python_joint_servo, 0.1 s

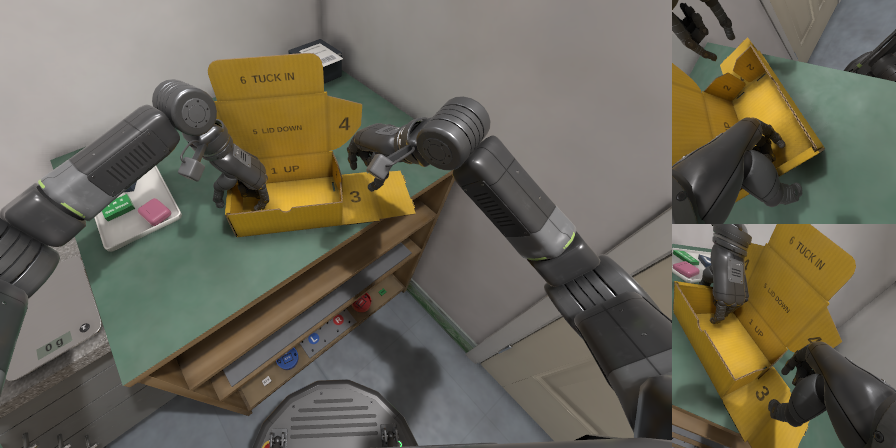R joints 46 28 -39 110 42 -76 18, 508 -80 931, 12 14 -98, 82 54 18, 26, tips 15 18 124, 15 76 125, 6 44 74, -10 40 66, -22 39 60. L joints 64 35 -60 86 76 -88 -40, 493 170 869, -4 36 -93, -12 92 36, 39, tips 15 -8 124, 15 -81 125, 6 -44 75, -10 -40 66, -21 -39 60. Torso joints 284. Base. Head -2 52. Camera 87 -15 1365, 58 -1 -82, -4 -100 -1
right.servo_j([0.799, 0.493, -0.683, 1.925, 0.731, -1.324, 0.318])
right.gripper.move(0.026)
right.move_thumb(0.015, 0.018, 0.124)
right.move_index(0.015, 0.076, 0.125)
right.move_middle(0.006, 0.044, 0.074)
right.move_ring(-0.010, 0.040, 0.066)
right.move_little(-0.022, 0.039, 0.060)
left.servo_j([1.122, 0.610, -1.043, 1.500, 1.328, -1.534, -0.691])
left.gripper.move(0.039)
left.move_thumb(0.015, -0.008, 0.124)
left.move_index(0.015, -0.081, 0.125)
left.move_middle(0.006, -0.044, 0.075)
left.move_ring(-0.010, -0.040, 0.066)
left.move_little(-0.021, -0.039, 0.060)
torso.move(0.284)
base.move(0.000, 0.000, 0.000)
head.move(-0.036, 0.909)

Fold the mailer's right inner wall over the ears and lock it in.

right.servo_j([0.789, 0.603, -0.605, 1.880, 1.088, -1.202, -0.026])
right.gripper.move(0.022)
right.move_thumb(0.015, 0.024, 0.123)
right.move_index(0.016, 0.069, 0.124)
right.move_middle(0.006, 0.044, 0.073)
right.move_ring(-0.010, 0.040, 0.065)
right.move_little(-0.021, 0.039, 0.059)
left.servo_j([1.114, 0.600, -1.060, 1.490, 1.309, -1.527, -0.687])
left.gripper.move(0.056)
left.move_index(0.012, -0.115, 0.118)
left.move_little(-0.021, -0.039, 0.059)
